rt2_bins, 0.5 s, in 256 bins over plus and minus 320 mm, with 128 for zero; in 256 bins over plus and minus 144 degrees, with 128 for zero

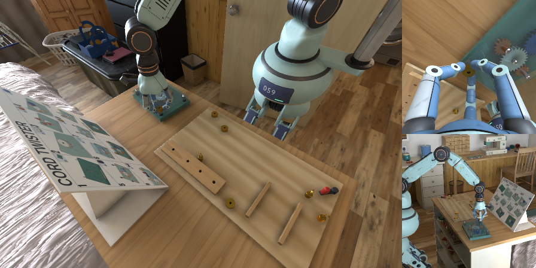R 468 -269 854, 1 0 -100, -99 -12 -1, 18, tips 0 -17 145, 15 3 145, -13 13 146. Base. Camera 741 173 1306, -47 -42 -78, -64 76 -2

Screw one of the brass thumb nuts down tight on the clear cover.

0 128 128 132 128 128 128 208 128 122 130 136 129 132 122 135 132 128 128 128
